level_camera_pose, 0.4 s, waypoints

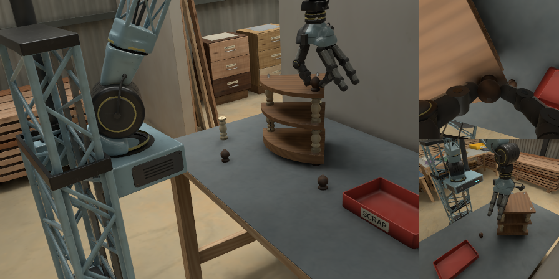R 288 391 1310, 0 100 0, 71 0 -70, 26, tips 0 -26 175, 30 115 164, 0 23 177, -30 112 168. Base. Camera 684, -4 39 92, 99 10 0
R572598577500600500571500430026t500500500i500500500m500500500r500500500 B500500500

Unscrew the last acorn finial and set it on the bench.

R572598577500600500600500498010t500513496i500487509m500481493r500497502
